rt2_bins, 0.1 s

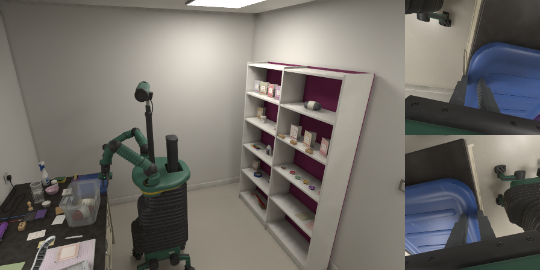R 451 -357 33, 11 34 -93, -99 -4 -13, 22. L 442 -156 33, 15 -32 -94, 99 5 14, 22. Base. Camera 167 1902 1210, -27 -90 -35, -96 29 1

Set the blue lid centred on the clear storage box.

0 127 128 134 128 128 128 220 128 127 134 128 128 128 220 128 128 128
